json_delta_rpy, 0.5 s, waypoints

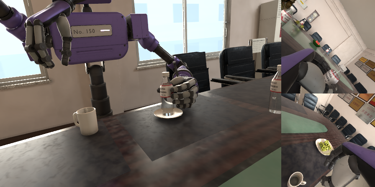R 606 -230 313, 0 -1 -100, 56 -83 1, 42, tips 26 48 217, 41 116 220, 11 116 220, -17 70 116, -37 68 104. L 706 219 124, 27 -96 -1, -96 -27 -8, 55, tips 29 -40 218, 37 -121 220, 7 -121 220, -22 -119 213, -48 -118 191. Camera 1380 -196 334, -89 36 -26, 40 91 -9

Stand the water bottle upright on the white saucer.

{"right": {"position": {"x": -0.1, "y": 0.0, "z": 0.1}, "thumb": {"thumb_x": 0.1, "thumb_y": -0.2, "thumb_z": 0.0}, "middle": {"middle_x": 0.0, "middle_y": 0.1, "middle_z": 0.0}, "ring": {"ring_x": -0.1, "ring_y": 0.1, "ring_z": 0.1}, "little": {"little_x": 0.2, "little_y": 0.4, "little_z": -0.5}}, "left": {"position": {"x": -0.6, "y": 0.3, "z": -0.1}, "rotation": {"roll": 0.0, "pitch": 0.1, "yaw": 0.0}, "grip": 0.51, "thumb": {"thumb_x": -1.9, "thumb_y": 17.1, "thumb_z": -1.0}, "index": {"index_x": 0.0, "index_y": -21.5, "index_z": -1.0}, "middle": {"middle_x": -0.1, "middle_y": -19.1, "middle_z": -0.9}, "ring": {"ring_x": 0.0, "ring_y": -20.2, "ring_z": 0.0}, "little": {"little_x": 0.1, "little_y": -22.7, "little_z": 0.0}}}
